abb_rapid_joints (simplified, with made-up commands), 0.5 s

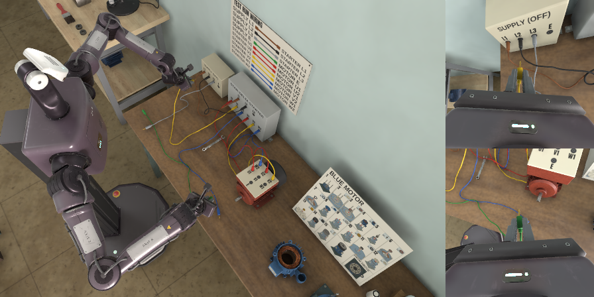R joints 38 66 -45 108 -59 -7 66, 511 -215 205, 35 44 -83, 78 -62 0, 11. L joints 80 75 -109 104 -48 -48 124, 490 478 141, 43 48 -77, 34 -87 -36, 11. Torso joints 833. Base. Camera 503 -709 1520, 6 48 -87, 99 -13 0
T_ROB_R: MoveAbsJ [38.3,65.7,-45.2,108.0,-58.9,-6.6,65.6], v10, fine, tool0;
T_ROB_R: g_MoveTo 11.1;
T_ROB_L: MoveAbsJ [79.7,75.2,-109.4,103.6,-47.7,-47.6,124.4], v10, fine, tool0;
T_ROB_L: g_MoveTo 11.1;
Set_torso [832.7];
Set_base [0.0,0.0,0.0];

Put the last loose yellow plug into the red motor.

T_ROB_R: MoveAbsJ [38.2,65.7,-45.2,108.0,-58.8,-6.7,65.5], v10, fine, tool0;
T_ROB_R: g_MoveTo 0.5;
T_ROB_L: MoveAbsJ [88.0,72.8,-106.2,110.0,-59.3,-43.9,95.6], v200, fine, tool0;
T_ROB_L: g_MoveTo 0.1;
Set_base [-0.1,0.0,0.0];
